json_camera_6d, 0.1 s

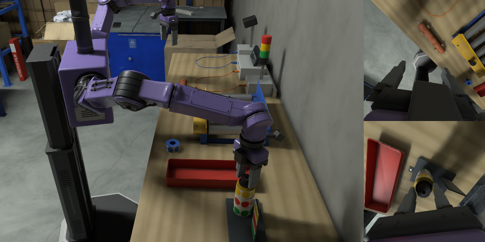R 193 170 960, 0 85 53, 51 45 -73, 44. L -64 -401 1593, 0 85 53, 53 45 -72, 94. Base. Camera 1649, 0 -85 -53
{"right": {"position": [0.193, 0.170, 0.960], "rotation": [0.859, -0.273, 0.433, 0.511, 0.454, -0.730], "gripper": 0.044}, "left": {"position": [-0.064, -0.401, 1.593], "rotation": [0.849, -0.278, 0.449, 0.528, 0.448, -0.722], "gripper": 0.094}, "base": [0.000, 0.000, 0.000]}

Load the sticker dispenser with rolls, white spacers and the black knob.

{"right": {"position": [0.194, 0.169, 0.960], "rotation": [0.752, -0.350, 0.559, 0.659, 0.397, -0.638], "gripper": 0.044}, "left": {"position": [-0.064, -0.401, 1.593], "rotation": [0.849, -0.278, 0.449, 0.528, 0.447, -0.722], "gripper": 0.094}, "base": [0.000, 0.000, 0.000]}
